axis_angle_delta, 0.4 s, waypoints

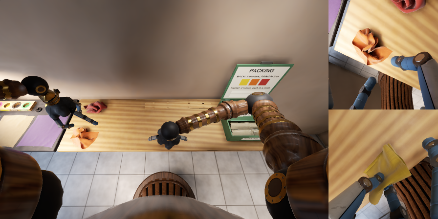R 399 -22 88, 23 0 -97, -97 0 -23, 0, tips 0 -10 183, 115 0 177, 0 9 183, -115 0 177. L 481 534 207, 0 -1 -100, 97 -26 1, 54, tips 0 36 179, 146 0 157, 0 -37 178, -146 0 158. Base. Head 0 56. Camera 107 3 872, 56 0 -83, 0 -100 0

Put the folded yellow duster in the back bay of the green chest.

right position: 3.1 -1.5 5.5; rotation: 0.00 -1.00 0.02 4.8; gripper: 0.0; thumb: 0.0 2.4 -1.4; index: 0.0 0.0 0.0; middle: 0.0 -3.1 -1.9; ring: 0.0 0.0 0.0
left position: 0.0 0.0 0.0; gripper: 5.4; thumb: 0.0 0.0 0.0; index: -0.1 0.0 0.1; middle: 0.0 0.0 0.0; ring: 0.0 0.0 0.0
base: 0.0 0.0 0.0
